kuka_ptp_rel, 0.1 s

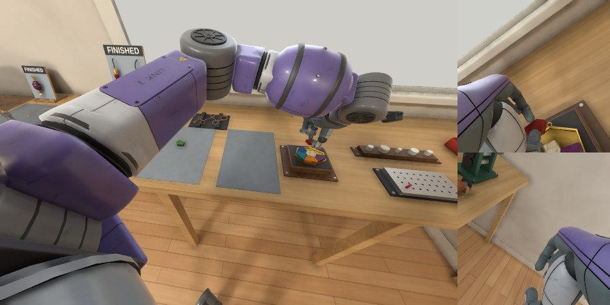R joints 153 78 -113 97 -118 88 -107, 506 -507 166, 0 0 -100, 56 -83 0, 16, tips 17 25 107, 17 69 108, 6 43 74, -10 40 66. L joints 126 21 -102 87 62 -91 106, 609 85 66, -1 0 -100, -78 -63 0, 6, tips 18 -32 107, 18 -61 108, 6 -45 63, -10 -43 56. Torso joints 394. Base. Head 40 46. Camera 161 51 393, 54 45 -71, 64 -77 0

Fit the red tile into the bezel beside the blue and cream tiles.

R: PTP_REL {A1 -0.01, A2 0.02, A3 -0.01, A4 -0.04, A5 0.00, A6 -0.05, A7 -0.04}
R: GRIP(16.6)
L: PTP_REL {A1 0.00, A2 -0.05, A3 -0.01, A4 -0.03, A5 0.01, A6 -0.02, A7 0.01}
L: GRIP(0.0)
